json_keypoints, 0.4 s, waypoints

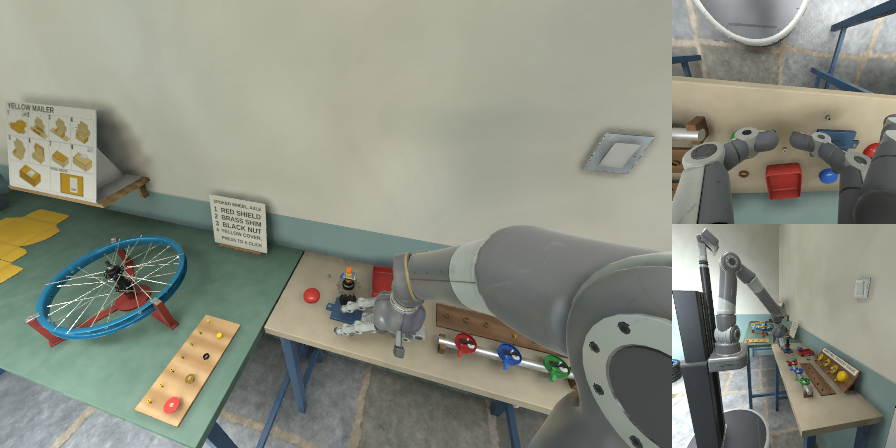R 414 125 80, 14 8 -99, 0 100 8, 13, tips 0 -19 158, 30 125 157, 0 17 160, -30 124 157. Base. Camera 24 176 734, 76 17 -62, 22 -98 0
{"arm": {"points": [398.0, 115.2, 198.7, 414.4, 108.4, 78.9, 414.5, 140.9, 81.5], "thumb": [0.0, -18.8, 157.6], "index": [30.3, 124.7, 156.9], "middle": [0.0, 17.0, 159.8], "ring": [-30.3, 124.3, 156.9]}, "base": [0.0, 0.0, 0.000]}

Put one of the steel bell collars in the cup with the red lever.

{"arm": {"points": [417.4, 212.7, 164.8, 434.5, 208.8, 45.0, 430.5, 241.4, 47.9], "thumb": [0.0, -18.2, 157.7], "index": [30.3, 124.5, 157.6], "middle": [0.0, 17.1, 159.7], "ring": [-30.3, 124.5, 156.7]}}
